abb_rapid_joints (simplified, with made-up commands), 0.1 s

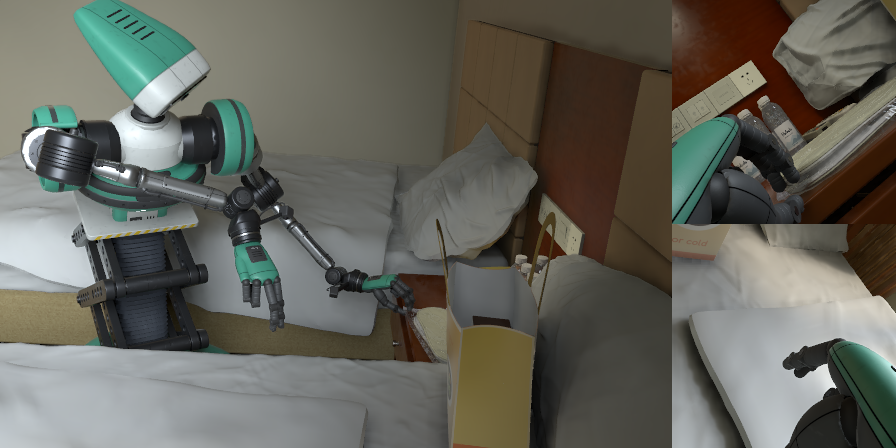R joints 125 6 -110 88 -116 68 -89, 611 91 197, 0 0 -100, 100 0 0, 96, tips 15 -12 123, 23 106 124, 6 106 125, -10 40 66, -21 39 60. L joints -19 30 21 83 66 33 -18, 375 630 -21, 60 47 -65, -51 -40 -76, 9, tips 16 -35 123, 23 -60 125, 6 -59 124, -10 -41 61, -22 -40 55. Torso joints 68. Camera 1709 -419 819, -81 49 -34, 50 86 5
T_ROB_R: MoveAbsJ [125.0,6.2,-109.9,87.7,-115.8,68.4,-89.1], v10, fine, tool0;
T_ROB_R: g_MoveTo 96.0;
T_ROB_R: Set_thumb [15.0,-12.3,123.0];
T_ROB_R: Set_index [23.2,105.5,124.3];
T_ROB_R: Set_middle [6.1,106.3,125.3];
T_ROB_R: Set_ring [-9.8,40.0,66.3];
T_ROB_R: Set_little [-21.5,39.0,59.8];
T_ROB_L: MoveAbsJ [-19.0,29.7,20.9,83.0,66.4,33.0,-17.6], v10, fine, tool0;
T_ROB_L: g_MoveTo 9.5;
T_ROB_L: Set_thumb [16.3,-35.0,122.9];
T_ROB_L: Set_index [23.1,-59.5,124.6];
T_ROB_L: Set_middle [6.2,-59.4,124.1];
T_ROB_L: Set_ring [-9.7,-40.9,61.2];
T_ROB_L: Set_little [-21.7,-40.1,55.4];
Set_torso [68.2];

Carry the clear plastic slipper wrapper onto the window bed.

T_ROB_R: Set_thumb [14.9,-12.0,123.1];
T_ROB_R: Set_index [22.6,105.6,124.3];
T_ROB_R: Set_middle [5.4,106.3,125.3];
T_ROB_R: Set_ring [-9.8,40.2,66.2];
T_ROB_R: Set_little [-21.3,39.0,59.8];
T_ROB_L: MoveAbsJ [-19.5,29.8,21.6,83.8,66.8,32.5,-18.0], v40, fine, tool0;
T_ROB_L: g_MoveTo 7.9;
T_ROB_L: Set_thumb [15.4,-34.7,123.5];
T_ROB_L: Set_index [23.6,-60.0,125.1];
T_ROB_L: Set_middle [6.2,-60.4,124.7];
T_ROB_L: Set_ring [-9.7,-40.5,63.2];
T_ROB_L: Set_little [-20.7,-39.6,56.9];
